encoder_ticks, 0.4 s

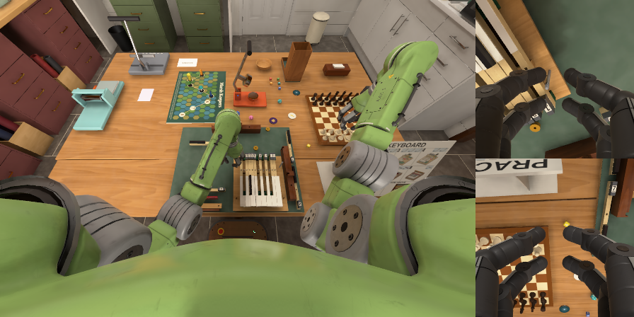R joints 30 12 88 15 117 152 -3, 504 -441 1062, 0 0 -100, 1 100 0, 17, tips 18 -17 146, 18 17 147, -18 16 147, -18 -16 147. L joints -27 -25 73 64 61 -148 -32, 415 23 920, -1 -2 -100, 48 88 -2, 17, tips 19 17 146, 18 -17 147, -18 -17 147, -18 17 147. Torso joints 738. Base. Head 0 63. Camera 96 -2 1565, 45 0 -89, 0 -100 0
2388,2180,3048,2216,3376,3776,2019,17,18,-17,146,18,17,147,-18,16,147,-18,-16,147,1745,1764,2883,2781,2744,369,1685,17,19,17,146,18,-17,147,-18,-17,147,-18,17,147,738,0,0,2048,2048,2766

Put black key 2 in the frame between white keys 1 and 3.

2388,2179,3048,2217,3376,3775,2019,17,18,-17,146,18,16,147,-18,16,147,-18,-16,147,1889,1897,2789,2744,2749,351,1263,17,19,17,146,18,-17,147,-18,-17,147,-18,17,147,739,0,0,2048,2048,2764
